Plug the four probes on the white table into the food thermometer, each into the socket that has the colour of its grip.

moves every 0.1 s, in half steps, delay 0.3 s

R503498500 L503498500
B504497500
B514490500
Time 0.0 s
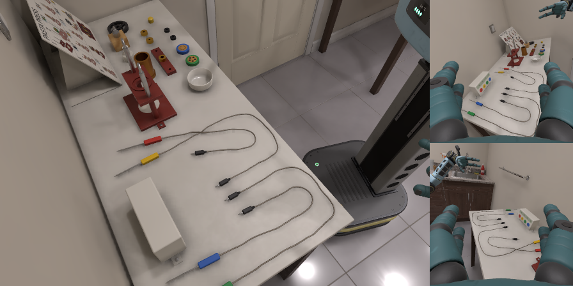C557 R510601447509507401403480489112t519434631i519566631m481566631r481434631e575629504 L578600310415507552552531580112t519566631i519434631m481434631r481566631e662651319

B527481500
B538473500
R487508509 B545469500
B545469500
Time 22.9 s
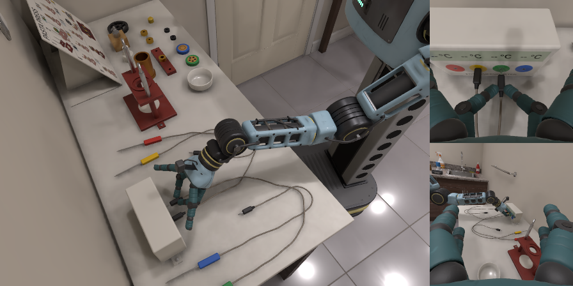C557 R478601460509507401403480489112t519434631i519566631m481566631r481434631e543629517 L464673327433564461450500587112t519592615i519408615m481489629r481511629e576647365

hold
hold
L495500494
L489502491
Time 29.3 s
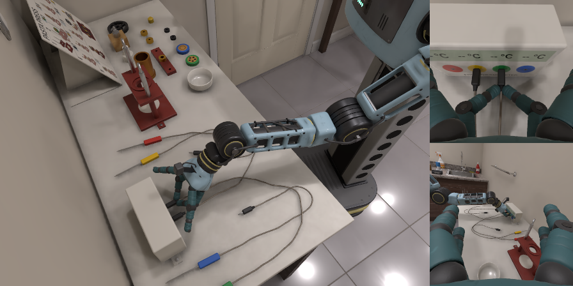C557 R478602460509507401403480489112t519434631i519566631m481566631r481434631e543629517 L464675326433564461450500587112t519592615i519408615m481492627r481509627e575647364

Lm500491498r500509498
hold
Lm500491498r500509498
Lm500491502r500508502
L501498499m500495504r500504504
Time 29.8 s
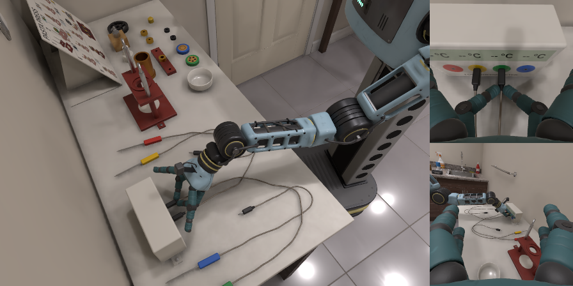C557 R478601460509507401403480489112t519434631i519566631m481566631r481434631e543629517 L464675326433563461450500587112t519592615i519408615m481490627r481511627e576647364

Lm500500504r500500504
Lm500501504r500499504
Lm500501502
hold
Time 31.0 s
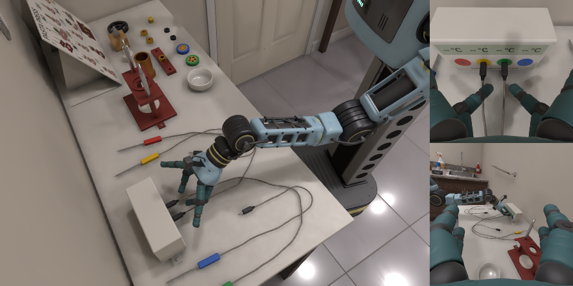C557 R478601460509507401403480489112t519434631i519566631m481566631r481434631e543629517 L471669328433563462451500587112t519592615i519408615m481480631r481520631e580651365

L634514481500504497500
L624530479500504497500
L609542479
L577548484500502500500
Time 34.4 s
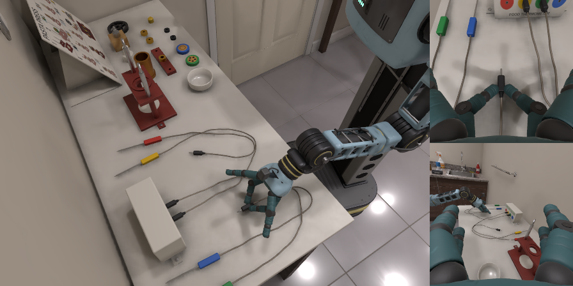C557 R478601460509507401403480489112t519434631i519566631m481566631r481434631e543629517 L509676324431564465455500589112t519592615i519408615m481489629r481511630e616663367

L386478539500496500500e396462505
L385492537501496501500e401456507
L385502537501496501500e403450507
L394514532
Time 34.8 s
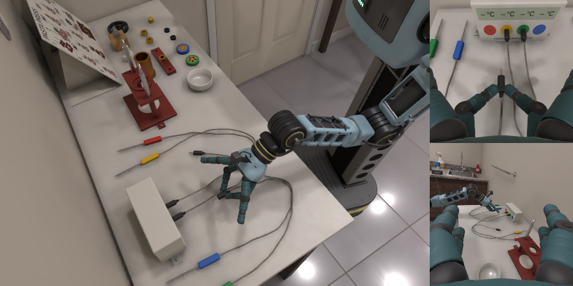C557 R478601460509507401403480489112t519434631i519566631m481566631r481434631e543629517 L493668329433564463452500588112t519592615i519408615m481489629r481511630e598660369

L408524524499498501500
L433530513
L456530505
L479522498
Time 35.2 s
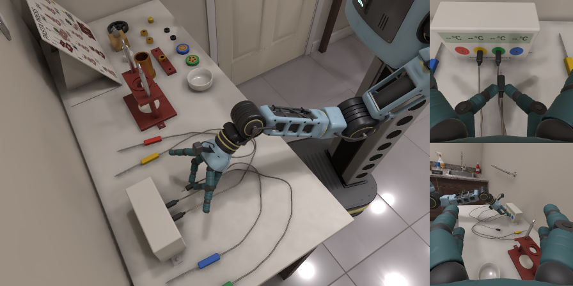C557 R478601460509507401403480490112t519434631i519566631m481566631r481434631e543629517 L472667335434564461450500586112t519592615i519408615m481489629r481511630e582652370

hold
hold
hold
L503500500
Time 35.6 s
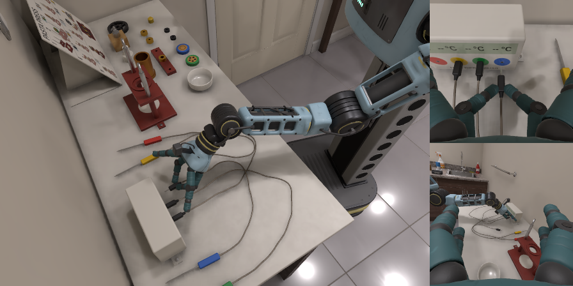C557 R478601460509507401403480489112t519434631i519566631m481566631r481434631e543629517 L462672337434564460449501586112t519592615i519408615m481489629r481511630e574647370

hold
L499498499
L495498494501502501500
L489498491501504501500
L488498490
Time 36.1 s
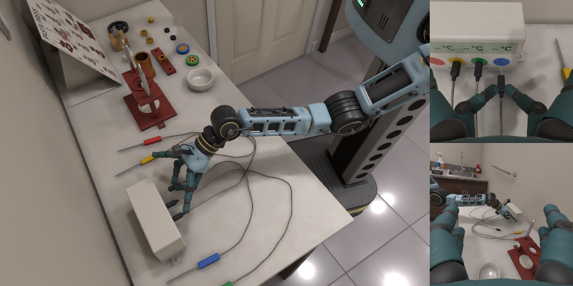C557 R478601460509507401403480489112t519434631i519566631m481566631r481434631e543629517 L462673337434564461449500586112t519592615i519408615m481489629r481511630e574647369

L486498491
L488500492
L492500494
L496500496500500500500
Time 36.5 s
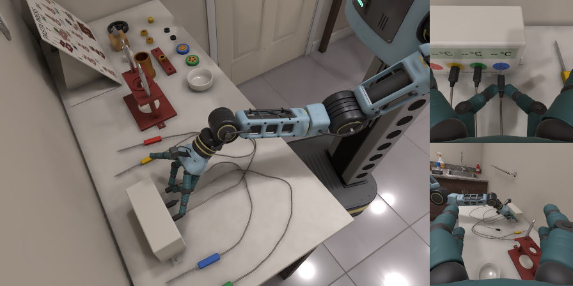C557 R478601460509507401403480489112t519434631i519566631m481566631r481434631e543629517 L460673336433564462451500587112t519592615i519408615m481489629r481511630e573645368

L499500496
L499500496
hold
hold
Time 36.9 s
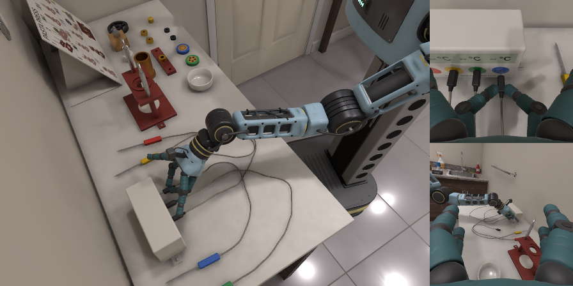C557 R478601460509507401403480489112t519434631i519566631m481566631r481434631e543629517 L459673335433564462451500587112t519592615i519408615m481489629r481511630e571644368

L495502494
L489502491
L486504488
L486504488
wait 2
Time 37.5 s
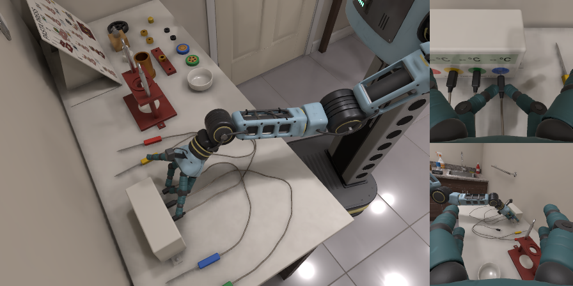C557 R478601460509507401403480489112t519434631i519566631m481566631r481434631e543629517 L458673335433564462451500587112t519592615i519408615m481489629r481511630e570643367

hold
L497500494
L502498496
L503500497
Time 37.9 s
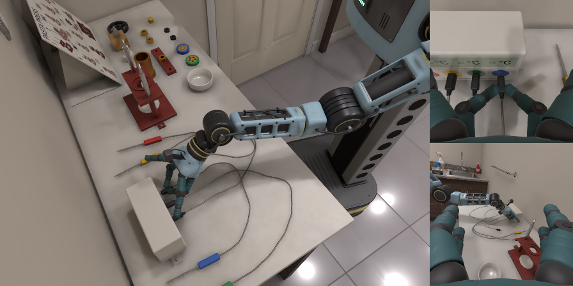C557 R479601460509507401403480489112t519434631i519566631m481566631r481434631e543629517 L457673334433564462451500587112t519592615i519408615m481490628r481512630e569641367

hold
hold
hold
Lm500489499r500511500
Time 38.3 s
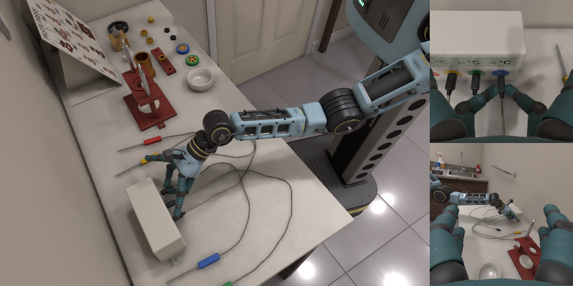C557 R478601460509507401403480489112t519434631i519566631m481566631r481434631e543629516 L457673334433564462451500587112t519592615i519408615m481490628r481512630e570642367

Lm500491498r500511499
Lm500491498r500509498
Lm500491500r500507500
Lm500497503r500501502
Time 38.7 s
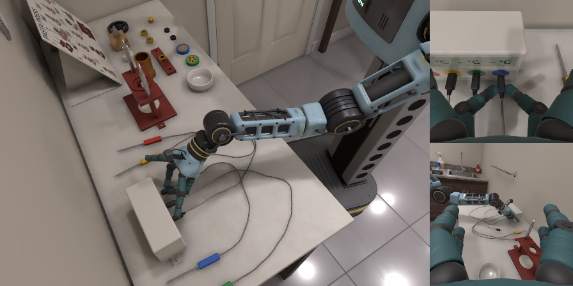C557 R478601460509507401403480489112t519434631i519566631m481566631r481434631e543629517 L457673334433564462451500587112t519592615i519408615m481487627r481514629e570642367

Lm500500504r500499502
hold
Lm500502502r500498501
hold
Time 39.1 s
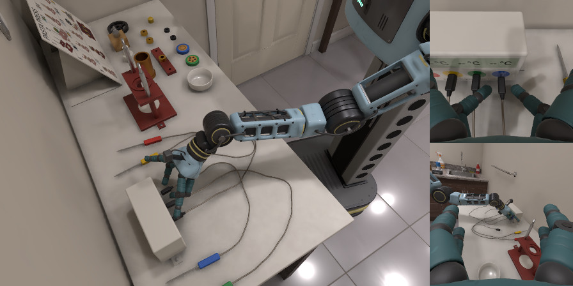C557 R478601460509507401403480489112t519434631i519566631m481566631r481434631e543629517 L457673334433564462451500587112t519592615i519408615m481478628r481522630e570642367

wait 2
L514502503500498500500
L524504508
L522504510500498500500
hold
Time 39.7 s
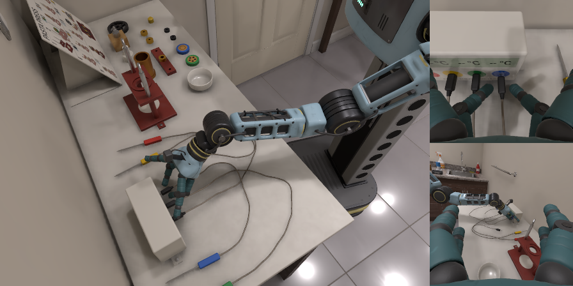C557 R478601460509507401403480489112t519434631i519566631m481566631r481434631e543629517 L457673334433564462451500587112t519592615i519408615m481480631r481520631e570642367

L506500500
hold
hold
hold
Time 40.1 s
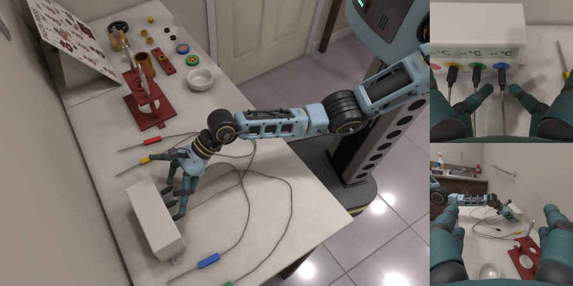C557 R478601460509507401403480489112t519434631i519566631m481566631r481434631e543629517 L460674336433564461450500587112t519592615i519408615m481480631r481520631e572645368

hold
L504498499
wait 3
Lm500516497r500485498
Lm500520492r500479492
Lm500520491r500480491
Lm500519490r500481490
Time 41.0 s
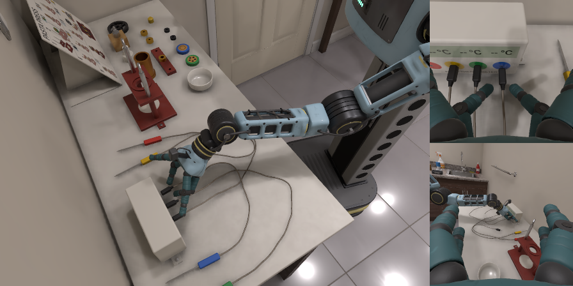C557 R478601460509507401403480489112t519434631i519566631m481566631r481434631e543629517 L460674336433564461450500586112t519592615i519408615m481481631r481520631e573645368

Lm500519489r500481489
hold
hold
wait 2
L497500494
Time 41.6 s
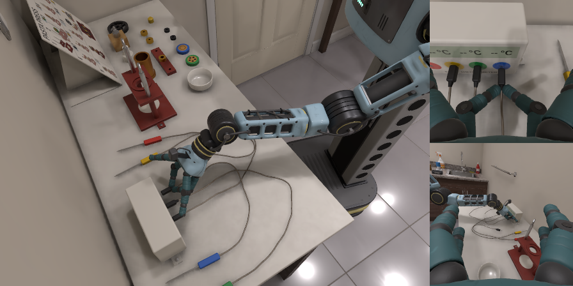C557 R478601460509507401403480489112t519434631i519566631m481566631r481434631e543629517 L460674336433564461450500586112t519592615i519408615m481492628r481509628e573645368

L492500491
L486502488
L481502485
hold
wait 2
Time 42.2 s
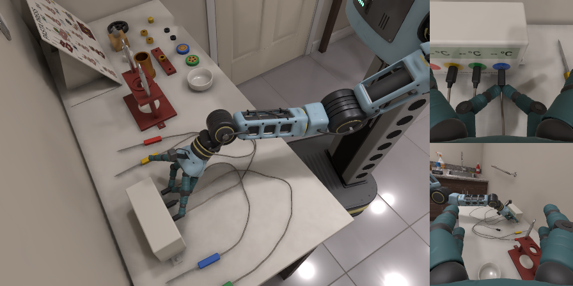C557 R479601460509507401403480489112t519434631i519566631m481566631r481434631e543629517 L459674335434564461450500587112t519592615i519408615m481492627r481509628e571644368

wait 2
L499500496
L507498499
L507498499
hold
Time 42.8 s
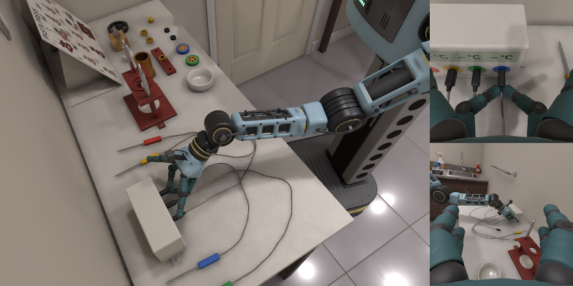C557 R479601460509507401403480489112t519434631i519566631m481566631r481434631e543629516 L458675335434565462450500587112t519592615i519408615m481492627r481509628e570642367

hold
L504498499
hold
Lm500500499r500498498
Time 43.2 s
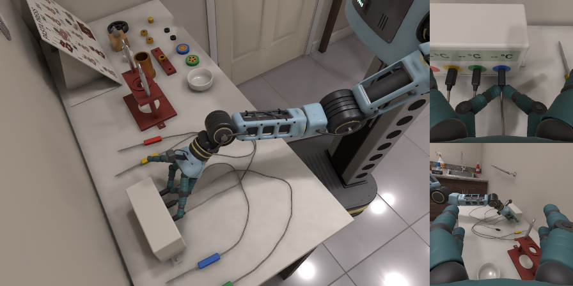C557 R478602460509507401403480489112t519434631i519566631m481566631r481434631e543629517 L459674335434564462450500587112t519592615i519408615m481492627r481509628e571644368

Lm500489500r500509498
Lm500491498
Lm500491498r500509498
Lm500491502r500509502
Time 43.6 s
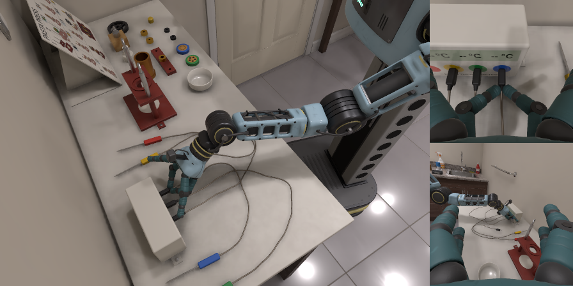C557 R478601460509507401403480489112t519434631i519566631m481566631r481434631e543629517 L459674335433564461450500586112t519592615i519408615m481491627r481510628e571644368

Lm500495504r500504504
Lm500499504r500500504
Lm500501503r500499503
hold
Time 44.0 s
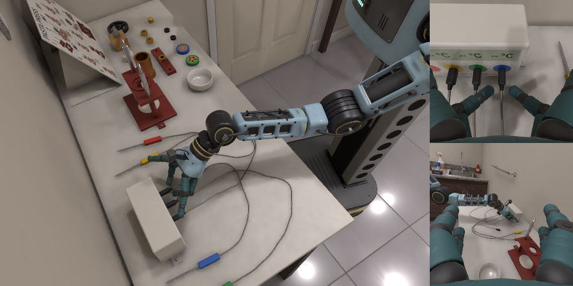C557 R478601460509507401403480489112t519434631i519566631m481566631r481434631e543629517 L459674335433564461450500586112t519592615i519408615m481480627r481520627e572644368

hold
hold
L512486508500510500500
L523472517500520500500
L539458537500530503500e543536499
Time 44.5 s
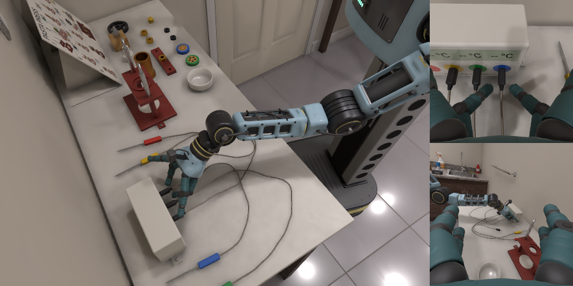C557 R478601460509507401403480489112t519434631i519566631m481566631r481434631e543629517 L459674335433564461450500586112t519592615i519408615m481480631r481520631e572644368

L553456558500534503500e551542502
L559464579500536503500e559542508
L560478592501538501500
L556498600501540501500
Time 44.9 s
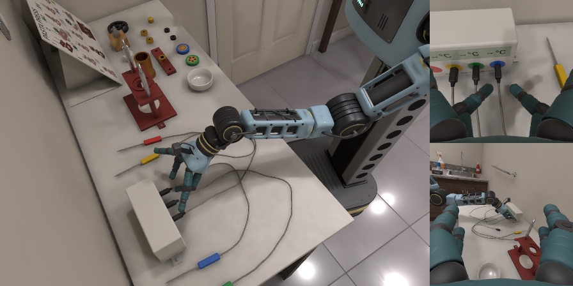C557 R478601460509507401403480489112t519434631i519566631m481566631r481434631e543629517 L463670339429563469460500592112t519592615i519408615m481480631r481520631e575647368

L552516599500540500500
L546534588499538501500
L535544571500536503500
L525546548501532501500
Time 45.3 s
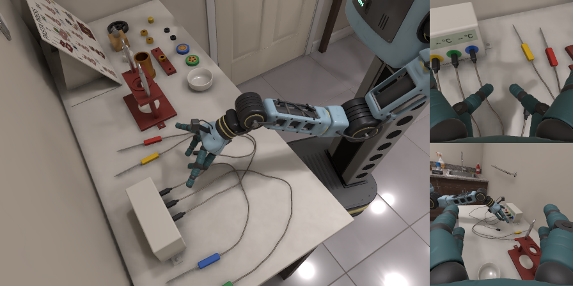C557 R478601460509507401403480489112t519434631i519566631m481566631r481434631e543629517 L472667355423562486482500598112t519592615i519408615m481480631r481520631e586655370

L514542528501526501500
L508528512
L503514503500508500500
hold
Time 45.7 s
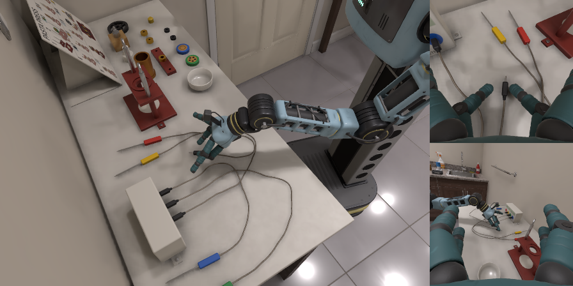C557 R478601460509507401403480489112t519434631i519566631m481566631r481434631e543629517 L477673367421562501502500600112t519592615i519408615m481480631r481520631e595659371

hold
hold
L504510499
L504522499
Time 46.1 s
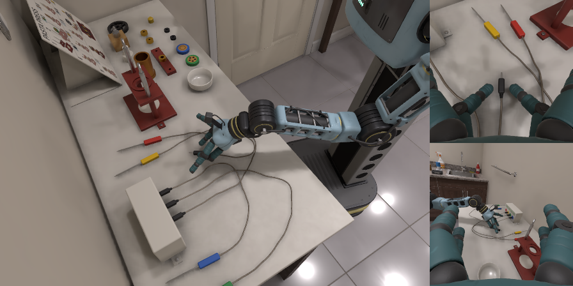C557 R478601460509507401403480489112t519434631i519566631m481566631r481434631e543629517 L478676369421562505507500600112t519592615i519408615m481480631r481520631e596659369

L504528499
L501522499
hold
L501504499
hold
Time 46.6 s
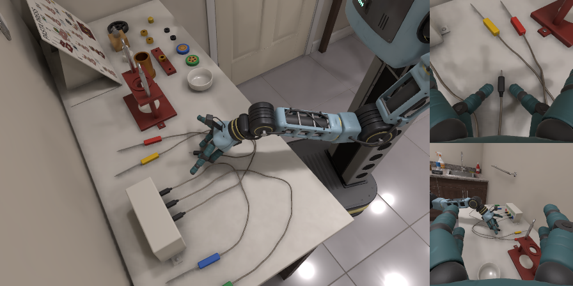C557 R478601460509507401403480489112t519434631i519566631m481566631r481434631e543629517 L478679369421562505507500600112t519592615i519408615m481480631r481520631e597659369

L504500499
hold
Lm500509501r500492501
Lm500520492r500480492
Lm500520492r500480492
